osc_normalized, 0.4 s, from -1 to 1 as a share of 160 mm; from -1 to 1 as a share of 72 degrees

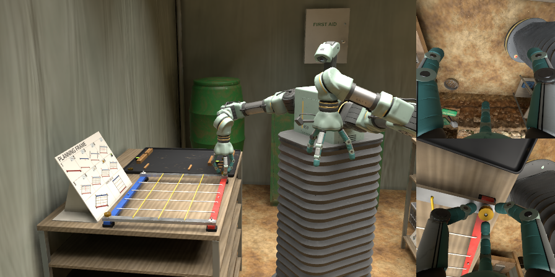R 391 -289 60, 0 0 -100, -68 74 0, 37, tips 0 -26 147, 23 14 146, -23 13 147. L 382 417 327, 0 0 -100, 0 -100 0, 142, tips 0 82 147, 71 -41 147, -71 -41 147. Base. Camera 1287 1457 743, -41 -88 -26, -90 43 -2

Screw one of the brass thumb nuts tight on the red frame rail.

[0.000, 0.000, 0.000, 0.000, 0.003, 0.665, 0.48, 0.000, 0.000, 0.000, 0.000, 0.000, 0.000, 0.000, 0.000, 0.000, 0.000, 0.000, 0.000, 0.000, 0.000, 0.000, -1.00, 0.000, 0.000, 0.000, 0.000, 0.000, 0.000, 0.000, 0.000, 0.000, 0.000, 0.000, 0.000]
